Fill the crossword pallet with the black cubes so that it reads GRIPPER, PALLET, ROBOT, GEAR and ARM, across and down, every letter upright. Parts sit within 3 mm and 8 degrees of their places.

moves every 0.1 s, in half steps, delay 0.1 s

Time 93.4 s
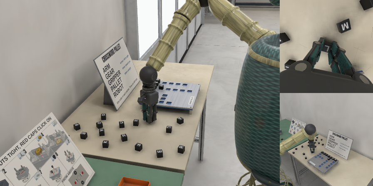C525 R505699596500600500441500580024e578560647

R509410521500482500500e565468523
R519412544500462500500e583480540
R527428569500442500500e593500554
R534458589500430500500e597524565
R539484600500426500500e593538563
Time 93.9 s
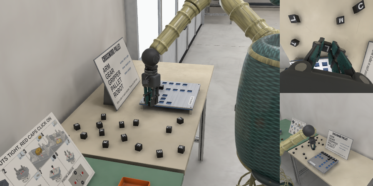C525 R509679605499600500421500561024e597555656

R542498604503426499500e589544559
R540500603503426499500e587544553
R540502603502426501500e586544546
R542502604502426501500e586542539
R543500602503426499500e584542534
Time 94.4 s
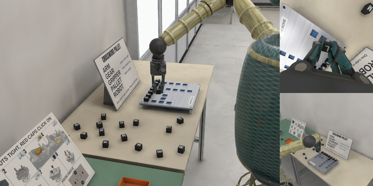C525 R520676633500600499400500496024e622566672

R541500601503426499500e580542529
R538504598503426499500e571542524
R537510592502426501500
R529520577502426501500
R523528558503428499500
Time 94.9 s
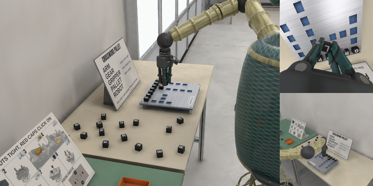C525 R531678660500600499426499432024e643578680

R514532537503438499500e519528510
R508528520502452501500e507528508
R504524509502472501500
R501518503
hold
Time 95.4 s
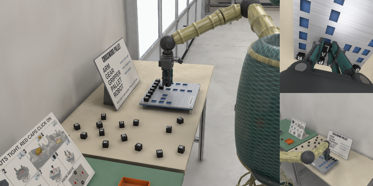C525 R535685670500600500468500405024e648585682

R499504497
hold
R500500500
R500498500
hold
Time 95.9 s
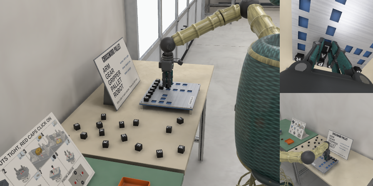C525 R535687670500600500468500405024e647586682

hold
hold
hold
R499498497
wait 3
R501506498
R504514497
